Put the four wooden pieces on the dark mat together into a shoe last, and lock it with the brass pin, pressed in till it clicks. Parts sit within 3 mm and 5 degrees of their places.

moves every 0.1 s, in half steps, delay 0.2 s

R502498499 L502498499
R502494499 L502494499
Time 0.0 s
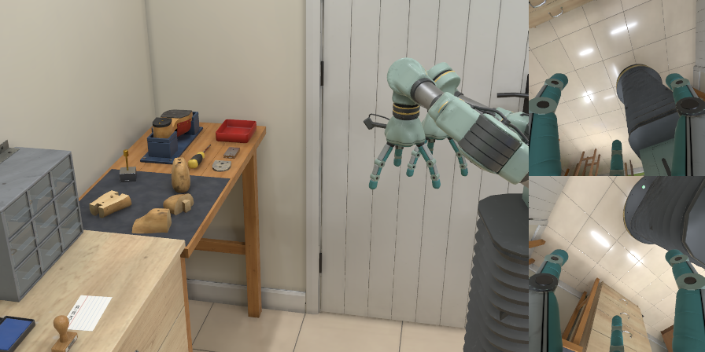C525 R610712700500600500497500400142t500418647i571541647m429541647e617680764 L576689637500600500503500600142t500582647i571459647m429459647e606642574

R502484499e500488500 L502486499e497490503
R502470499e500474500 L502472499e498476501
R503456497e498458500 L503456497e498460501
R503444497e500448500 L503444497e500450502
R503436497e500442498 L503436497e501444504
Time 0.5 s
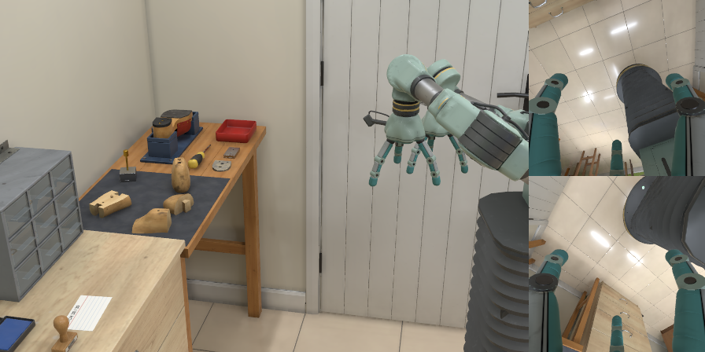C525 R610709700500600500497500400142t500418647i571541647m429541647e617678764 L576686637500600500503500600142t500582647i571459647m429459647e606641574

R502434499e500442498 L502436499e501444504
R502440499e500444500 L502440499e499448504
R502444499e500448500 L502444499e497450503
R502446499e500448500 L502446499e498450501
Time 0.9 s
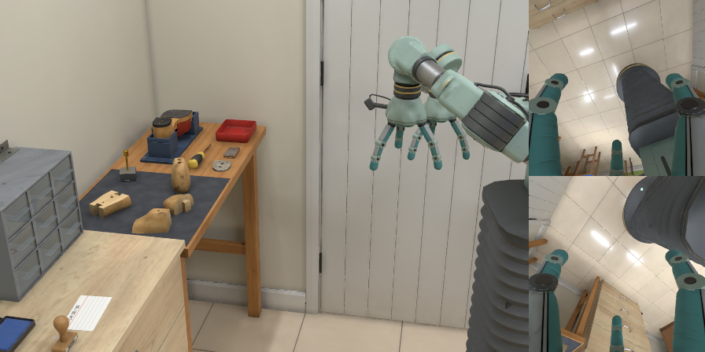C525 R610697700500600500497500400142t500418647i571541647m429541647e617666763 L576674637500600500503500600142t500582647i571459647m429459647e607629575

R502446499e500448500 L502446499e498450501
R503446497e500448500 L503446497e498450501
R503448497e500450500 L503446497e498450501
R503448497e498450500 L503448497e498452501
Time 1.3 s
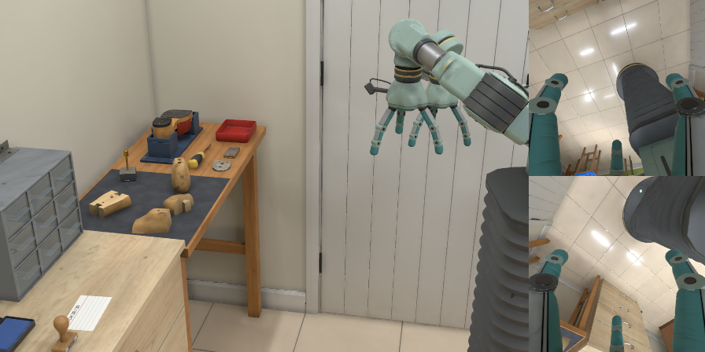C525 R610689700500600500497500400142t500418647i571541647m429541647e617659763 L576666637500600500503500600142t500582647i571459647m429459647e607622575

R502446499e498450500 L502446499e497450503
R502446499e498450500 L502448499e496450501
R502442499e500446500 L502444499e497448503
R502444499e500448500 L502446499e498450501
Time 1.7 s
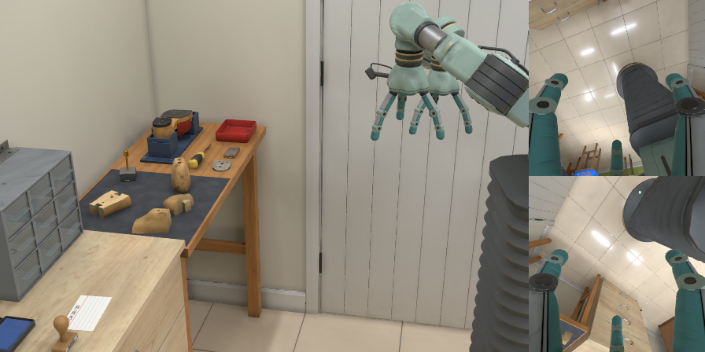C525 R610680700500600500497500400142t500418647i571541647m429541647e617650763 L576657637500600500503500600142t500582647i571459647m429459647e607613575

R503452497e500454500 L503452497e496454501
R503466497e498466501 L505464497e492464498
R503482497
hold
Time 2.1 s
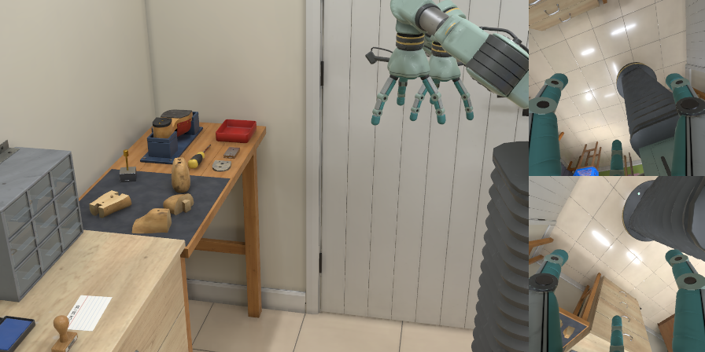C525 R610671700500600500497500400142t500418647i571541647m429541647e617641763 L576649637500600500503500600142t500582647i571459647m429459647e607604575

hold
R502496499
hold
hold
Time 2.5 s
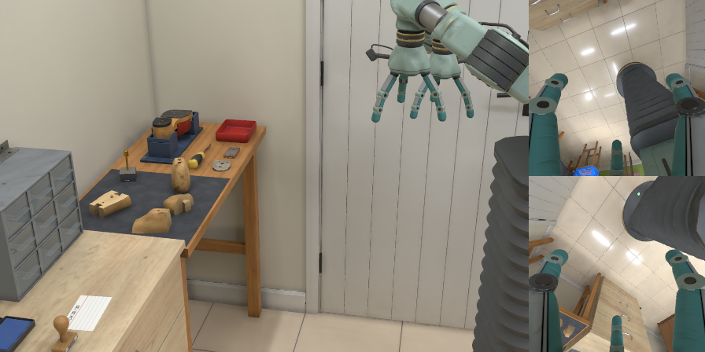C525 R610671700500600500497500400142t500418647i571541647m429541647e617639764 L576648637500600500503500600142t500582647i571459647m429459647e606601574

hold
B502500501
B506499502
B511498504
B515497505
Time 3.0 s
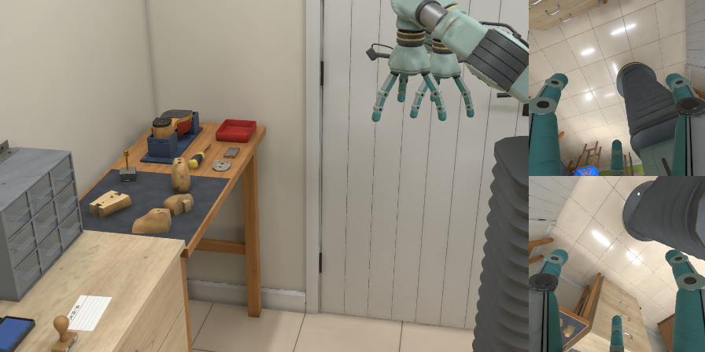C525 R610670700500600500497500400142t500418647i571541647m429541647e615639764 L577647637500600500503500600142t500582647i571459647m429459647e605601574

B520496507
B525495508
B529495510
B532494511
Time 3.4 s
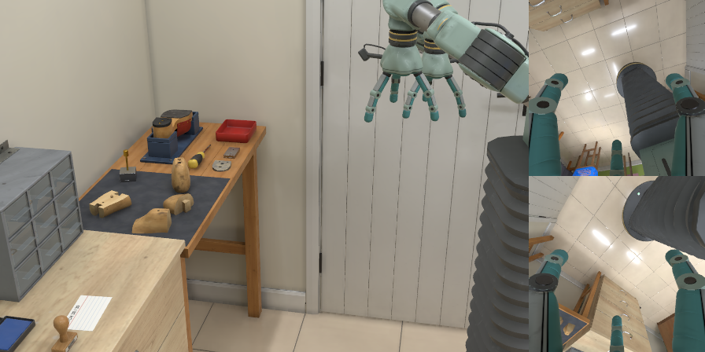C525 R604670700500600500498500400142t500418647i571541647m429541647e609639764 L571648637500600500501500600142t500582647i571459647m429459647e601601574

B536494513
L503496497 B540493514
B543493515
B546492516
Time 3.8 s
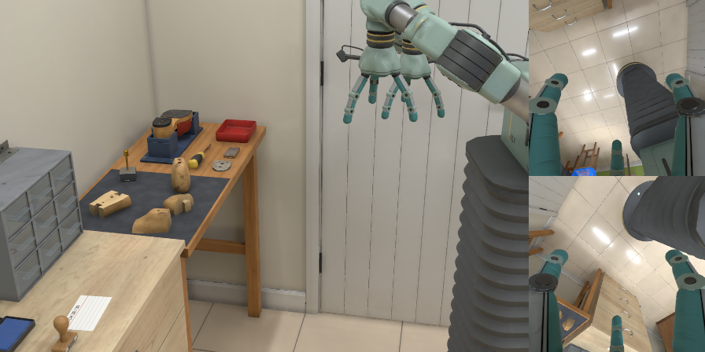C525 R587670700500600500502500400142t500418647i571541647m429541647e587639764 L557647635500600500498500600142t500582647i571459647m429459647e587601574

B549491517
B552491518
B554491518
B555491519
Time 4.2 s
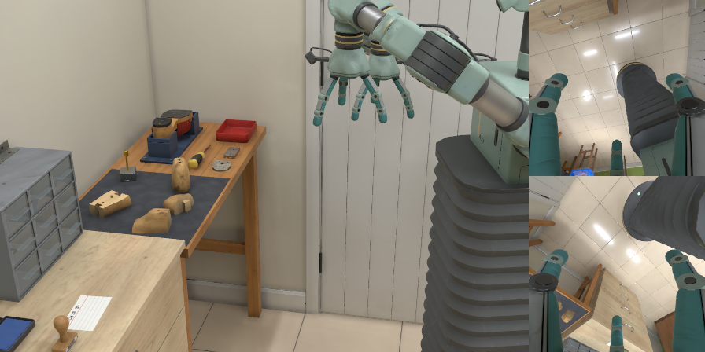C525 R568670699500600500506500400142t500418647i571541647m429541647e569639763 L541647633500600500494500600142t500582647i571459647m429459647e576601574

B556490520
B558490521
B559490520
B559490520
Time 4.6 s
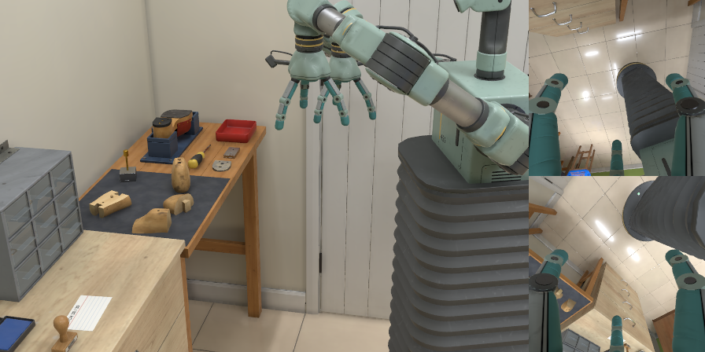C525 R540670697500600500512500401142t500418647i571541647m429541647e533638760 L517647629500600500488500599142t500582647i571459647m429459647e553601571

B559490520
B559490521
B559490520
B557490520
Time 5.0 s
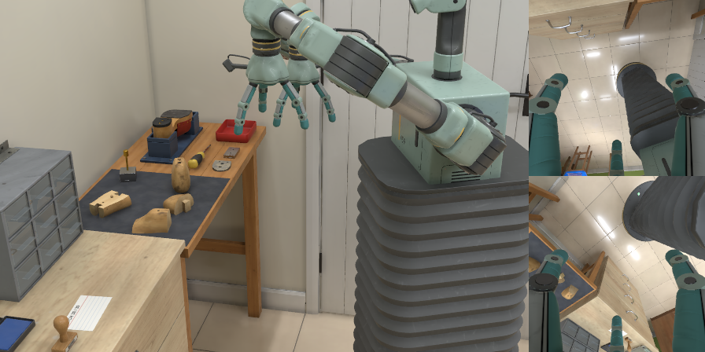C525 R514670693500600500518500402142t500418647i571541647m429541647e503638755 L494647624500600500482500598142t500582647i571459647m429459647e534601568

B556491519
B554491519
B552491518
B549491517
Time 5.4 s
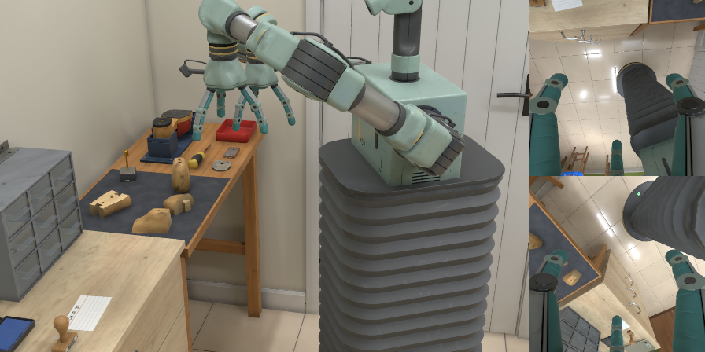C525 R488670687500600500523500403142t500418647i571541647m429541647e475638749 L472647617500600500477500597142t500582647i571459647m429459647e515601564

B547492516
B544492515
B540493514
B536494513
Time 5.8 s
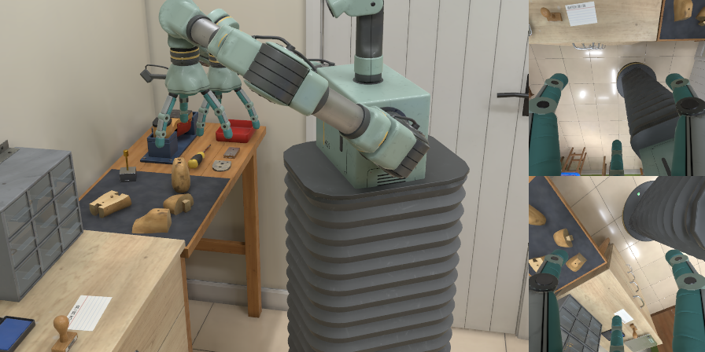C525 R469670682500600500527500404142t500418647i571541647m429541647e456638744 L456647612500600500472500596142t500582647i571459647m429459647e504601561

B533494512
B529495510
B525495509
B520496507
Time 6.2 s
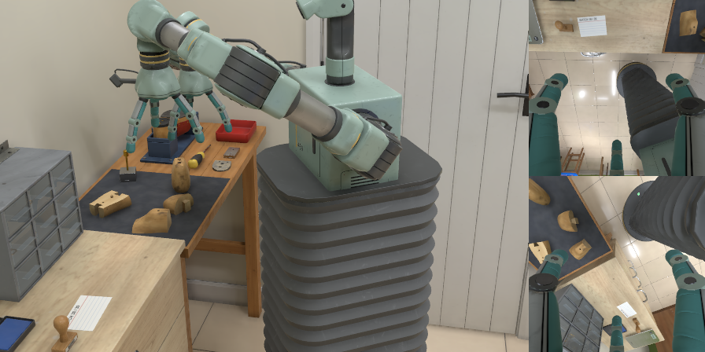C525 R453670677500600500531500405142t500418647i571541647m429541647e438638739 L442647606500600500469500595142t500582647i571459647m429459647e492601557

B516497506
B512498504
B507499502
hold
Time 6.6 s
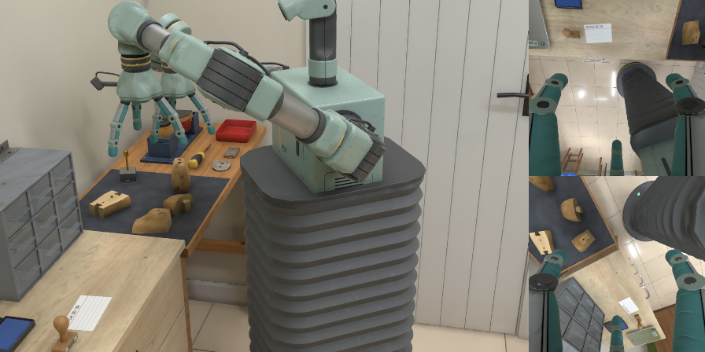C525 R443670673500600500533500406142t500418647i571541647m429541647e426638735 L434647602500600500467500594142t500582647i571459647m429459647e484601554

hold
R505504512500496500500t500502500i499499500m501499500
R502514525500490500500t500510500i492495500m508495500
R497532553500478500500t500509501i494497502m506497502
